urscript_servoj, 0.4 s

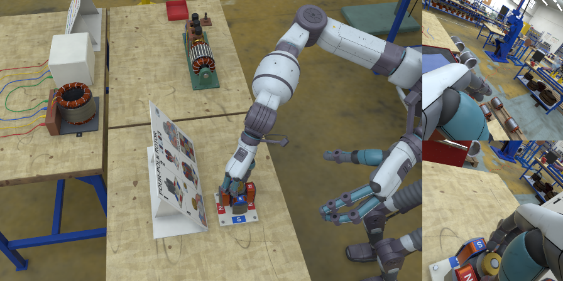R joints 137 31 -108 97 86 -46 27, 796 29 153, 0 -2 -100, 73 68 -2, 44, tips 21 26 153, 33 90 155, 9 91 154. L joints 33 131 28 124 -104 67 -27, 668 324 576, 81 -28 -52, -30 -95 3, 119, tips 21 14 152, 30 -130 154, 6 -130 154. Torso joints 383. Base. Camera 963 770 1267, -6 -65 -76, -100 10 0
servoj([2.3902, 0.5476, -1.8806, 1.6957, 1.4992, -0.8069, 0.4772]) # right
rq_move(161) # right
set_thumb([0.021, 0.026, 0.153]) # right
set_index([0.033, 0.090, 0.155]) # right
set_middle([0.009, 0.091, 0.154]) # right
servoj([0.5800, 2.2944, 0.4827, 2.1667, -1.8070, 1.1649, -0.4639]) # left
rq_move(0) # left
set_thumb([0.021, 0.014, 0.152]) # left
set_index([0.030, -0.130, 0.154]) # left
set_middle([0.006, -0.130, 0.154]) # left
set_torso([0.383])
set_base([0.000, 0.000, 0.0000])

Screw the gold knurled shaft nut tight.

servoj([2.1969, 0.5422, -1.6342, 1.5133, 1.8856, -0.9675, -0.3996]) # right
rq_move(162) # right
set_middle([0.009, 0.090, 0.154]) # right
servoj([0.5785, 2.2936, 0.4808, 2.1684, -1.8095, 1.1646, -0.4620]) # left
set_torso([0.385])
